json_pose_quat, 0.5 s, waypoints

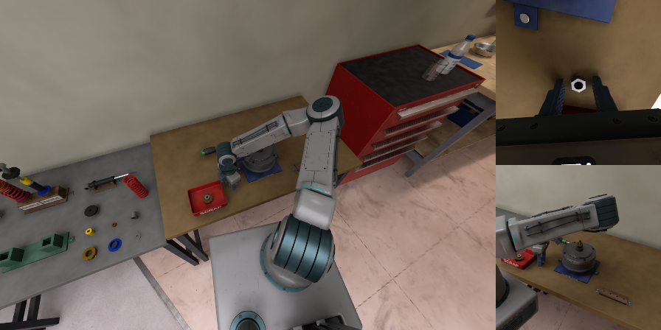R 432 120 14, -1 1 -100, -90 -43 1, 38. Base. Head -12 55. Camera -6 135 797, 55 -12 -82, -22 -98 0
{"arm": {"position": [0.432, 0.120, 0.014], "rotation": [0.001, -0.845, 0.535, 0.007], "gripper": 0.038}, "base": [0.000, 0.000, 0.000], "head": [-0.217, 0.968]}

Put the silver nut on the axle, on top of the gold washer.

{"arm": {"position": [0.432, 0.120, 0.013], "gripper": 0.000}, "head": [-0.216, 0.968]}
